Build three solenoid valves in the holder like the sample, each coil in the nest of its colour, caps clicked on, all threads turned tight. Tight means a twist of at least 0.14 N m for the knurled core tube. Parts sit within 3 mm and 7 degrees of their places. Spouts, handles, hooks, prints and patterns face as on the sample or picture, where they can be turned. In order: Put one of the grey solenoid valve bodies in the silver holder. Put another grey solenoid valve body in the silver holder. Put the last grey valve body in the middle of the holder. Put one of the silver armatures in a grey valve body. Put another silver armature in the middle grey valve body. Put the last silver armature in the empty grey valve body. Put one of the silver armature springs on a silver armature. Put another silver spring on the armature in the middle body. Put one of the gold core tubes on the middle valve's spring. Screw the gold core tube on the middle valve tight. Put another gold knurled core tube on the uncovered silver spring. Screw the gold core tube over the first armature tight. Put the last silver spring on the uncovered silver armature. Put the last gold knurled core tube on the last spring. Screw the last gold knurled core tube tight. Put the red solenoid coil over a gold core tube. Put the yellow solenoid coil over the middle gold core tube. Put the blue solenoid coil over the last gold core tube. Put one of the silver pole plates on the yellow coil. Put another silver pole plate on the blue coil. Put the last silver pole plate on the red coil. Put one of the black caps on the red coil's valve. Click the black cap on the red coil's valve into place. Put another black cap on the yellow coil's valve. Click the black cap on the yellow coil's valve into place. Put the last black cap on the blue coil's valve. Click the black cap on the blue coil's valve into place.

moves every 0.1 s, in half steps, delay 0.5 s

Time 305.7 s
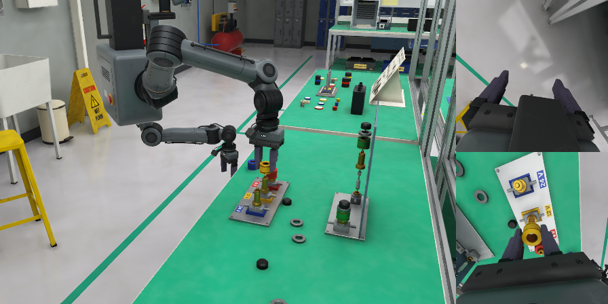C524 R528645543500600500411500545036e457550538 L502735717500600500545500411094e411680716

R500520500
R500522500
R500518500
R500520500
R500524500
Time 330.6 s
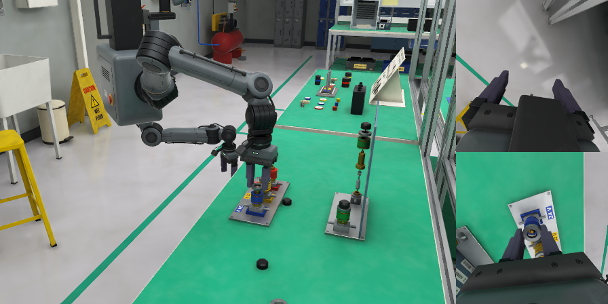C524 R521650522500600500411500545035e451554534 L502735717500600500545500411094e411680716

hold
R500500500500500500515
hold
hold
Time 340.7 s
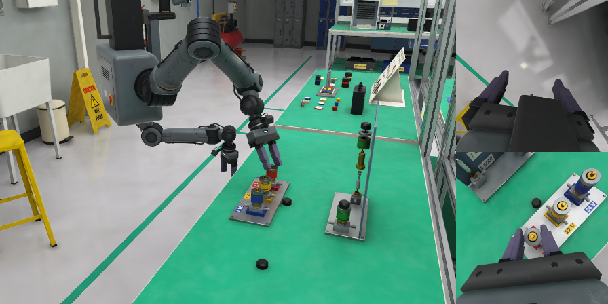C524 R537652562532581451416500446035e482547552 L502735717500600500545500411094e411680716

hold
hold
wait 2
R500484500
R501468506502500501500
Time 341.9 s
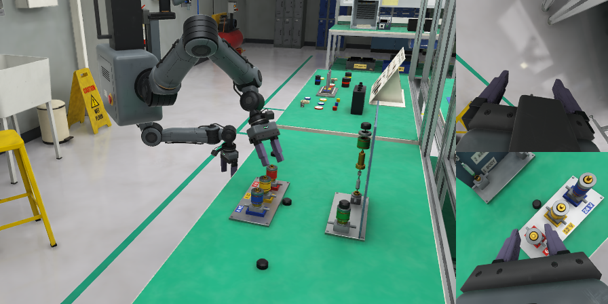C524 R537647563531582452416500446050e480546552 L502735717500600500545500411094e411680716

R513500604520500513500
R513502604519500512500e538504542
R514504607519500512500e542516538
R513508604519500512500e544520536
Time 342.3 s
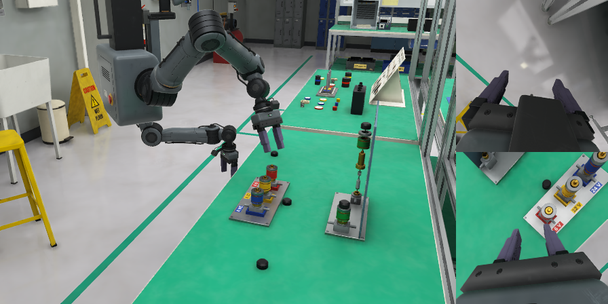C524 R540644582524589462416499446047e484543559 L502735717500600500545500411094e411680716

R513516602519500512500e548532532
R513530597520500513500e547536534
R511550585520500513500e547548527
R509564569519498512500e547558515
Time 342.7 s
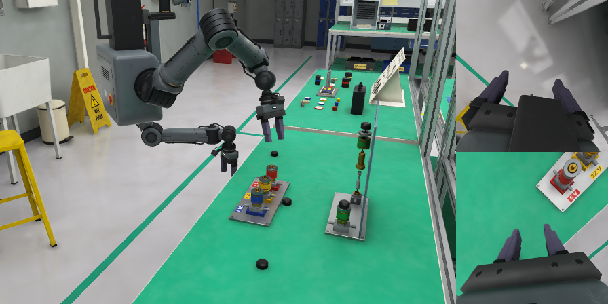C524 R543644605516596475416500446047e492543569 L502735717500600500545500411094e412680716

R506568544515500509500e537554504
R503560518511500505500
R500540504508500502500
R500522500
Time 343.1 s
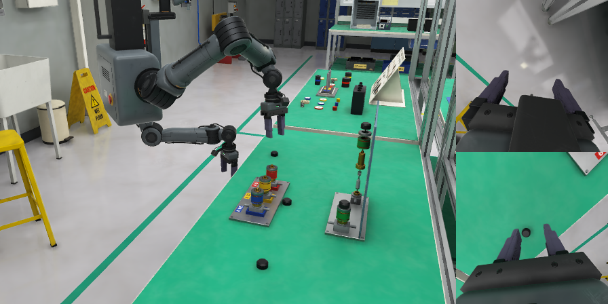C524 R546649627506599489416499446047e503549577 L502735717500600500545500411094e411680716

hold
hold
hold
hold
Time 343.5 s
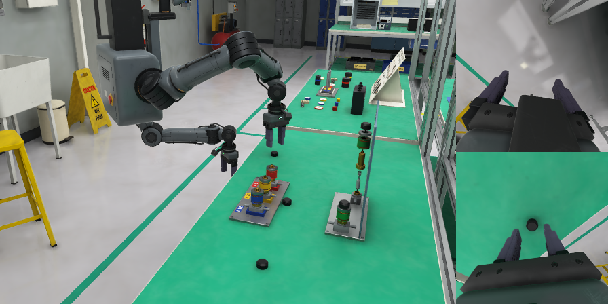C524 R547663636500600499416500446047e511559579 L502735717500600500545500411094e412680716

R500510500
R500520500
R500528500
R500528500
R500524500
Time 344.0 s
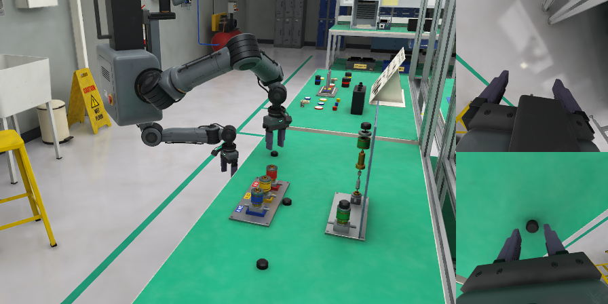C524 R547664636500600500416500446047e512561579 L502735717500600500545500411094e411680716

R500516500
R500508500
R500502500
hold
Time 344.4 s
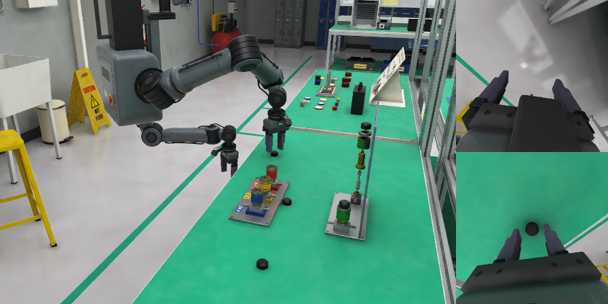C524 R547668636500600500416500446047e513563580 L502735717500600500545500411094e411680716

R500500500500500500470
hold
hold
hold
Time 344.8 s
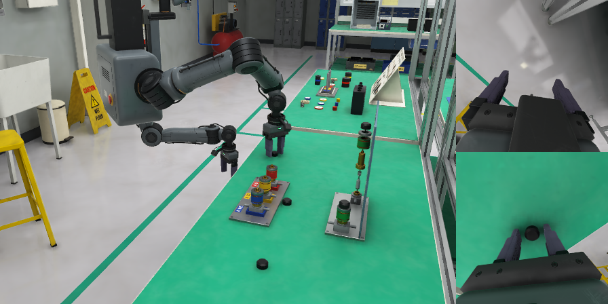C524 R547672636500600500416500446047e514564580 L502735717500600500545500411094e411680716

hold
hold
hold
hold
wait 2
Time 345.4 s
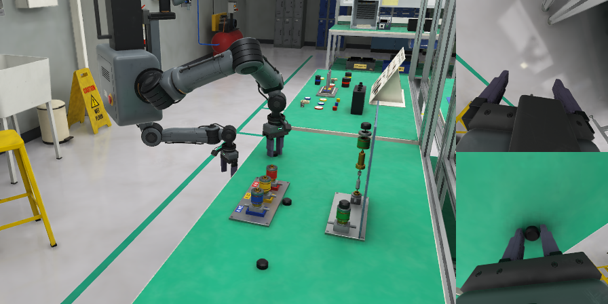C524 R547672636500600500416500446029e514564580 L502735717500600500545500411094e411680716

R500484500
R499464497
R499438490
R496422479
R493418458
R492424436
R489440418
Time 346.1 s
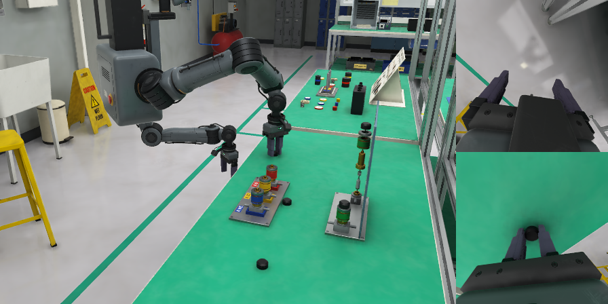C524 R547671636500600500416500446028e513564580 L502735717500600500545500411094e411680716

R487456407e448490433
R485472402e441482440
R485484399e437482445
R484492396e438490448
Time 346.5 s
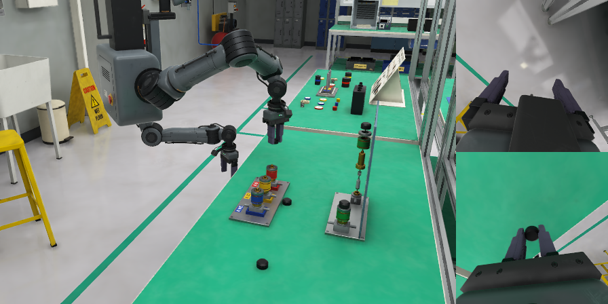C524 R546655631501600500416501446028e507557573 L502735717500600500545500411094e412680716

R485496395e438490455
R484500396e442496457
R486500397e445502459
R486502397e446488476
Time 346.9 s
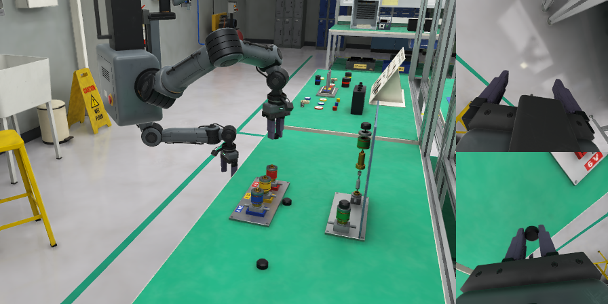C524 R543645611500600500416500446028e495554558 L502735717500600500545500411094e411680716

R485504402e450482486
R488508420
R492514441
R497516467
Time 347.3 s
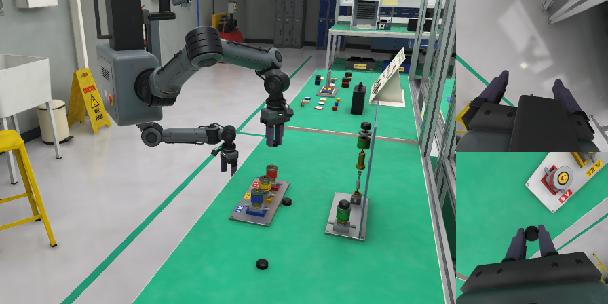C524 R540643588500600500416500446028e481553547 L502735717500600500545500411094e411680716

R499514490
hold
R500502500
hold
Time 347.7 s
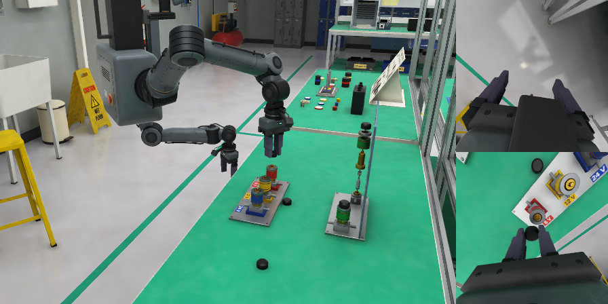C524 R537644568500600500416500446028e470551542 L502735717500600500545500411094e412680716

hold
R500510500
R500518500
R499520502
